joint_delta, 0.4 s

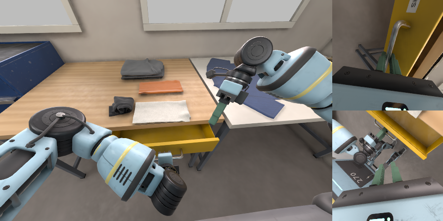R joints 112 49 -64 103 121 -100 16, 440 -187 926, -40 41 -82, 57 -59 -57, 20. L joints 114 2 -117 119 -147 97 37, 414 -19 713, 67 0 -74, 74 0 67, 12. Torso joints 307. Base. Head -6 46. Camera 225 -8 1209, 69 -7 -72, -10 -99 0

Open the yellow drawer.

L495497504512512506501497 B500500500 E500499
